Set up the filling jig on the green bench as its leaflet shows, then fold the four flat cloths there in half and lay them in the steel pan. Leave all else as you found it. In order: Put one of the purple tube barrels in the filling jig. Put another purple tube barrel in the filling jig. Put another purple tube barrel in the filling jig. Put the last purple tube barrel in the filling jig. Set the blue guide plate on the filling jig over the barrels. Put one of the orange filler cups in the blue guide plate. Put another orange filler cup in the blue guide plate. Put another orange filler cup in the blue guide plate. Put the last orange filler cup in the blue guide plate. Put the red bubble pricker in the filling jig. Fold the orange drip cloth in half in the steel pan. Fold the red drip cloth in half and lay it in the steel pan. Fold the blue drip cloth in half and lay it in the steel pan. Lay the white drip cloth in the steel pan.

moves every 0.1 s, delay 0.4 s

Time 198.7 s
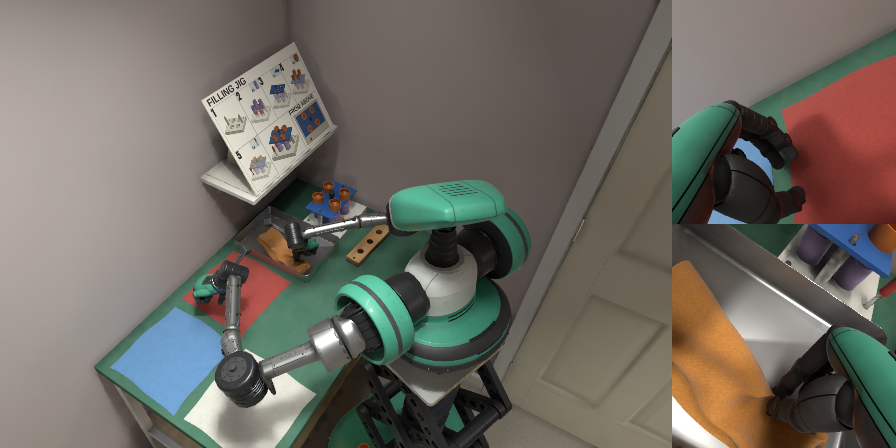C545 R470817529480598499548510587000t515539626i516554626m506543572r490540564l479540558e552757515 L409807475499600503594502467023t515472624i524434626m506434625r490460566l479461559e451754382

Rm500500497l500501498
Rm500500497r500501497l500501498
Rm500500497l500501498
Rm500501498l500501498
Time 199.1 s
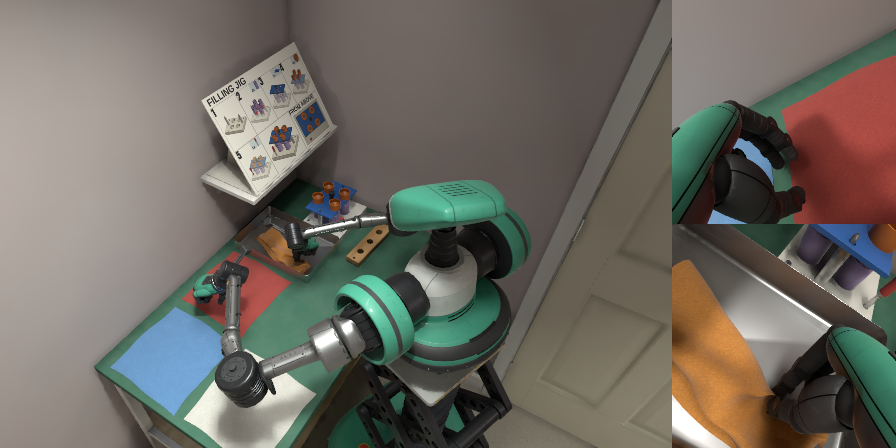C545 R470817529480598499548511587000t515540625i516554626m506543568r491540561l479540555e552757515 L409807475499600504594502467023t515472624i524434626m506434625r490460566l479461559e451754382

Rr499501499
Rm500501499
Rr499501499
Rr500501499
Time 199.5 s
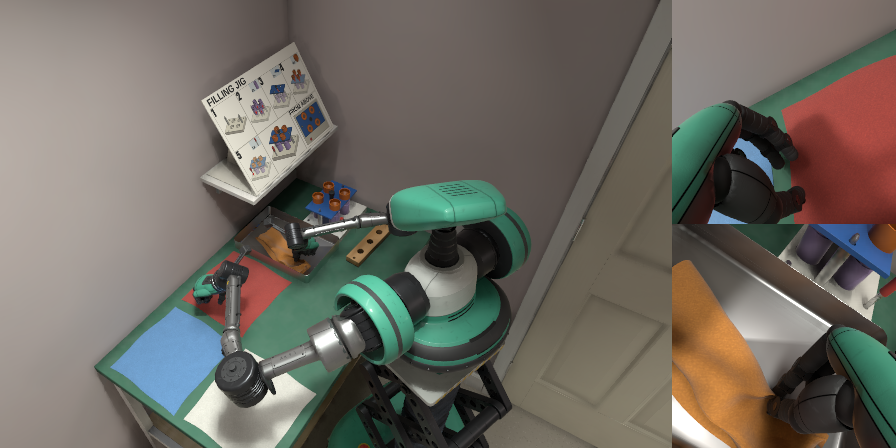C545 R470817529480598499548511587000t515540625i516554626m506544565r491541558l479541553e552757515 L409807475499600504594502467023t515472624i524434626m506434625r490460566l479461559e451754382

hold
Rr500501499
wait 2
R501500501
R502499502501499499500
R504498504502499499500
R505497506502498499500t501512496i502489496
R506498507502497499500t500509497i501491497m500500501r500500501l500500501
R506498507502497499500t500508498i501492498m500500503r500499503l501499502
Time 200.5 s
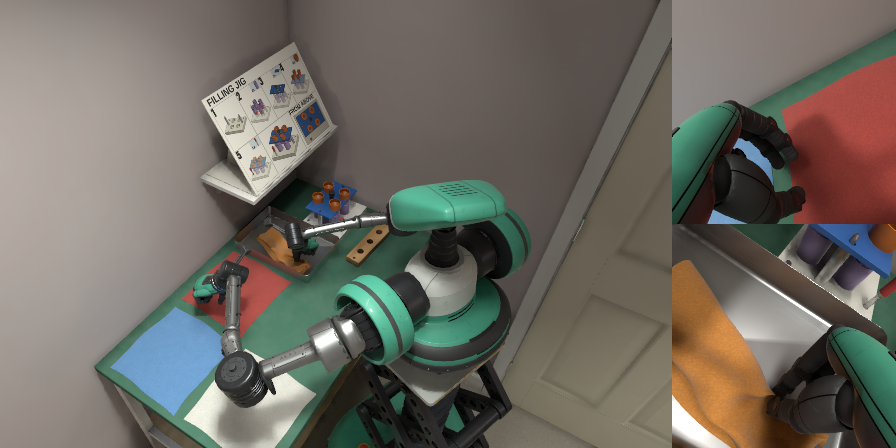C545 R471817529480598499548511587000t515540625i516554626m506545563r490543556l478542551e552757515 L409807475499600504594502467023t515472624i524434626m506434625r490460566l479461559e451754382

R506499508502497499500m500499504
R506499507501496499500r500499503l501499502e507496509
R506500508501496499500
R506500508501496500500m500500501
